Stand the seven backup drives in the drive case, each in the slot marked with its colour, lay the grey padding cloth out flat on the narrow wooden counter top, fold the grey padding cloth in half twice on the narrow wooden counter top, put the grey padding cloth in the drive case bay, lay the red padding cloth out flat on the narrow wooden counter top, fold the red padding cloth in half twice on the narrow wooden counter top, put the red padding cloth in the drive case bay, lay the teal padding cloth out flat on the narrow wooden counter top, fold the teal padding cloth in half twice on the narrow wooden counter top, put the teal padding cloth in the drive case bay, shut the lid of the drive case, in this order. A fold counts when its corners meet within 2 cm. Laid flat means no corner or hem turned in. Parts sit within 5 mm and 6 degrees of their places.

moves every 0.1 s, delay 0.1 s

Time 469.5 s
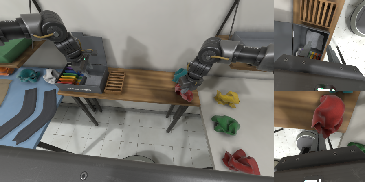C554 R569640351497600506597501523002e616552312 L434623373509597520492521403050e383538322 E506554

R485461501504486502500e500469499 L515494486499500492500
R484461501504484502500e498463499 L517494485500500491500
R483461500504483502500e497465498 L517494485500500491500
R483460499504483502500e500472496 L517495484500500490500
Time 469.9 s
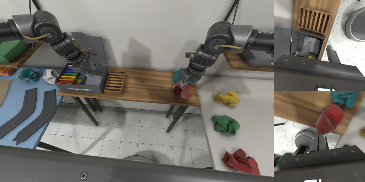C554 R563625352492599511590502543002e616540312 L440620367520596520495522403050e379539319 E506554

R484460499504483501500 L518495484500500490500
R484461499504483501500 L517494484500500490500
R483462499504483501500 L518494485500500491500
R483463497504483501500e496474495 L519496484500500491500
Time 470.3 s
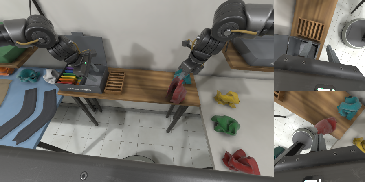C554 R556608351487598515577501563002e615529310 L447618361533592520498522403050e374541315 E506554

R483464495504483501500e496467492 L521497483500500490500
R483467491504484500500e495468492 L522498481500500489500
R483467489504484500500e495474493 L524499480499500489500
R482469488504484500500e495478493 L524500480499500489500
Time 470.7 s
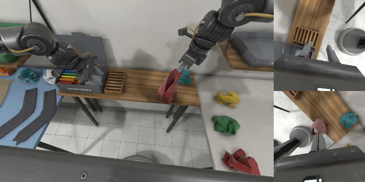C554 R549594349483597517561497580002e614517308 L456617354545587520501522403050e371544312 E506554

R482469489505483500500e495480493 L525500481499499489497
R483470488505483499500 L525500481500499489500
R484471487504484499500 L524500482500500489500
R485475485504485499500 L523501482499500490495
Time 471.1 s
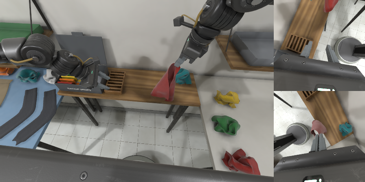C554 R542581344479596519540490591002e612509305 L466617346558579520505521402047e369549311 E506554

R486479484504486499500 L522502482499500491493
R489483484503487499500 L521502483499500492500
R491487484502488499500 L519502485500500492500
R493490487502491499500 L515502489500500494500
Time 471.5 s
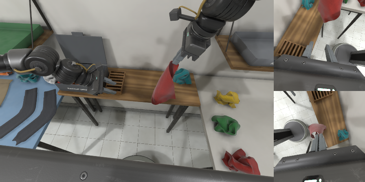C554 R537573338477595520522485596002e610503302 L475617339567572519508519402040e369555310 E506554

R495494491501494500500 L510502493500500496500
R497497495501496500500 L505500496
L502500498
hold
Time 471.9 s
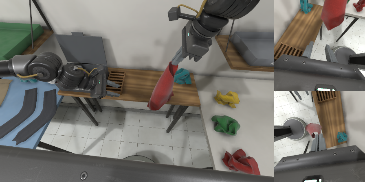C554 R535571334476595520514483598002e610501301 L479618336570568520509519402040e370559310 E506554

hold
hold
hold
hold
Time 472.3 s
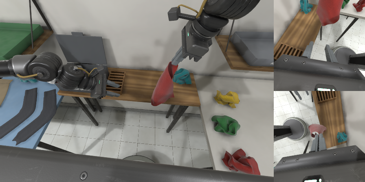C554 R535571334476595520514483598002e610501301 L479618336570568520509519402040e370559310 E506554

hold
hold
R500499500
hold
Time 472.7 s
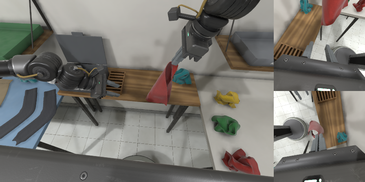C554 R535571334476595520514483598002e610501301 L479618336570568520509519402040e370559310 E506554

hold
hold
hold
hold
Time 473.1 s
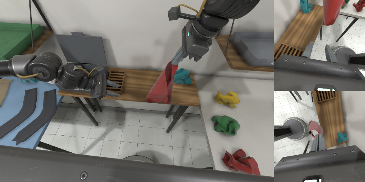C554 R535571334476595520514483598002e610501301 L479618336570568520509519402040e370559310 E506554

hold
hold
hold
hold
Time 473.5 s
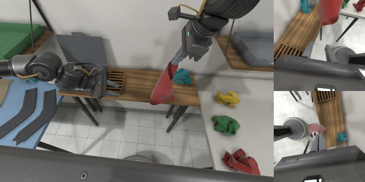C554 R535571334476595520514483598002e610501301 L479618336570568520509519402040e370559310 E506554

hold
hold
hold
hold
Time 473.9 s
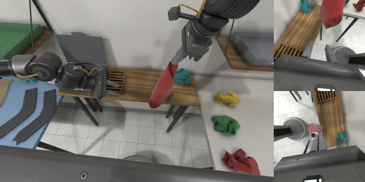C554 R535571334476595520514483598002e610501301 L479618336570568520509519402040e370559310 E506554

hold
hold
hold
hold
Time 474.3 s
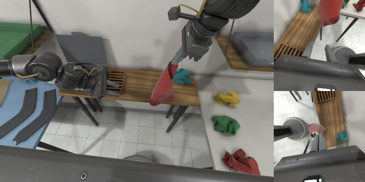C554 R535571334476595520514483598002e610501301 L479618336570568520509519402040e370559310 E506554

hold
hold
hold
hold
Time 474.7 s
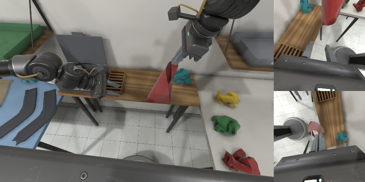C554 R535571334476595520514483598002e610501301 L479618336570568520509519402040e370559310 E506554

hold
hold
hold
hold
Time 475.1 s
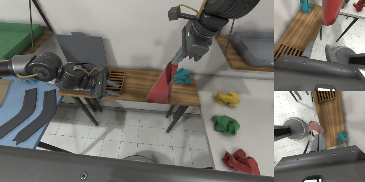C554 R535571334476595520514483598002e610501301 L479618336570568520509519402040e370559310 E506554

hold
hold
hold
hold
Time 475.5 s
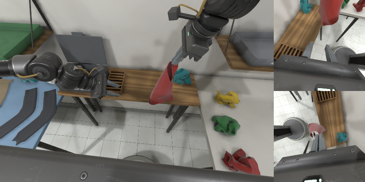C554 R535571334476595520514483598002e610501301 L479618336570568520509519402040e370559310 E506554

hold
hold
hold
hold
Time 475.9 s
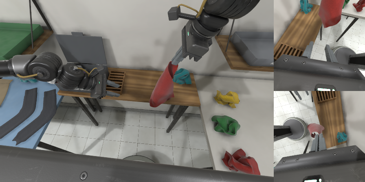C554 R535571334476595520514483598002e610501301 L479618336570568520509519402040e370559310 E506554

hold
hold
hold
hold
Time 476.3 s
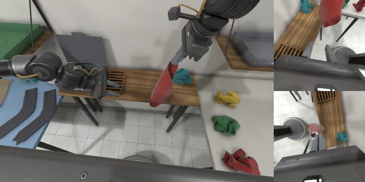C554 R535571334476595520514483598002e610501301 L479618336570568520509519402040e370559310 E506554

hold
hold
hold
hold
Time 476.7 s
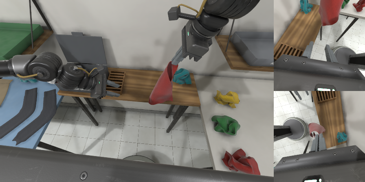C554 R535571334476595520514483598002e610501301 L479618336570568520509519402040e370559310 E506554

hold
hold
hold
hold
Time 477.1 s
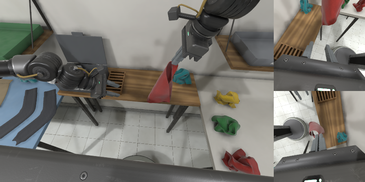C554 R535571334476595520514483598002e610501301 L479618336570568520509519402040e370559310 E506554

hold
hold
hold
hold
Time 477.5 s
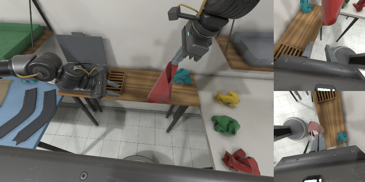C554 R535571334476595520514483598002e610501301 L479618336570568520509519402040e370559310 E506554

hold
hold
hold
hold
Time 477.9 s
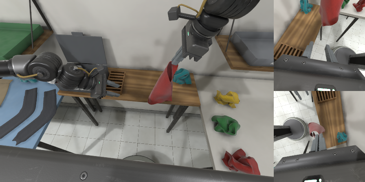C554 R535571334476595520514483598002e610501301 L479618336570568520509519402040e370559310 E506554

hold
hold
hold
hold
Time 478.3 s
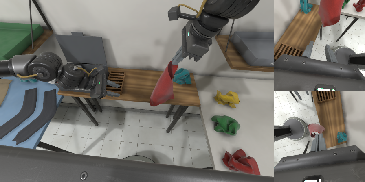C554 R535571334476595520514483598002e610501301 L479618336570568520509519402040e370559310 E506554

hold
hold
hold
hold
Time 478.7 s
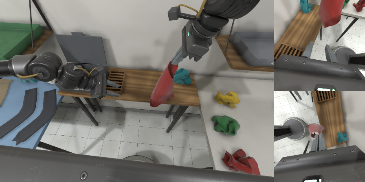C554 R535571334476595520514483598002e610501301 L479618336570568520509519402040e370559310 E506554

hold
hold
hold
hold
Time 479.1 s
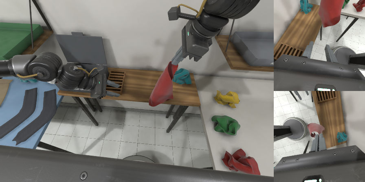C554 R535571334476595520514483598002e610501301 L479618336570568520509519402040e370559310 E506554

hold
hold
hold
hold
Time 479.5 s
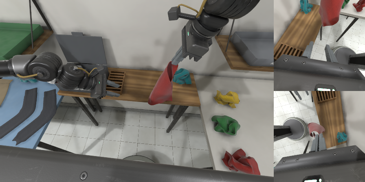C554 R535571334476595520514483598002e610501301 L479618336570568520509519402040e370559310 E506554

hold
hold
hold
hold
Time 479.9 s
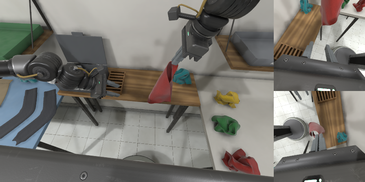C554 R535571334476595520514483598002e610501301 L479618336570568520509519402040e370559310 E506554

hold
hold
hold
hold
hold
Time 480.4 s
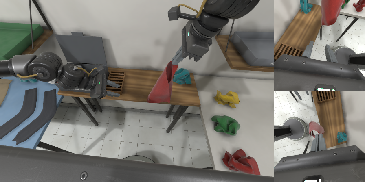C554 R535571334476595520514483598002e610501301 L479618336570568520509519402040e370559310 E506554

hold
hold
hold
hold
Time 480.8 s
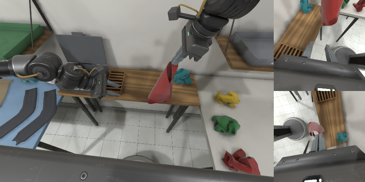C554 R535571334476595520514483598002e610501301 L479618336570568520509519402040e370559310 E506554

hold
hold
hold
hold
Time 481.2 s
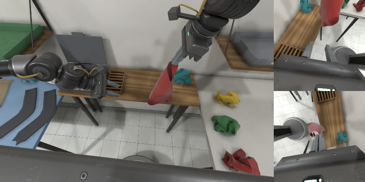C554 R535571334476595520514483598002e610501301 L479618336570568520509519402040e370559310 E506554

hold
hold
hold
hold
